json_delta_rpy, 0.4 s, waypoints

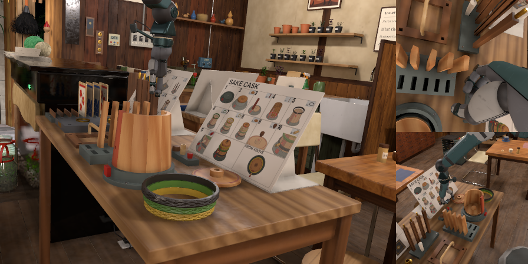R 506 387 215, -18 -58 -80, 24 76 -60, 12, tips 16 45 123, 23 71 99, 5 74 105. Base. Camera 360 -691 323, 26 94 -20, 96 -25 9

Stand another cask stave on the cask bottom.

{"arm": {"position": {"x": -12.0, "y": 47.0, "z": 0.1}, "rotation": {"roll": -0.1, "pitch": 0.0, "yaw": -33.7}, "grip": 0.12, "thumb": {"thumb_x": 0.7, "thumb_y": -0.7, "thumb_z": -0.6}, "index": {"index_x": 0.0, "index_y": -0.6, "index_z": 0.1}, "middle": {"middle_x": 0.0, "middle_y": 0.1, "middle_z": -0.1}}, "base": {"forward": 0.1, "left": 0.0, "turn_left": 0.0}}
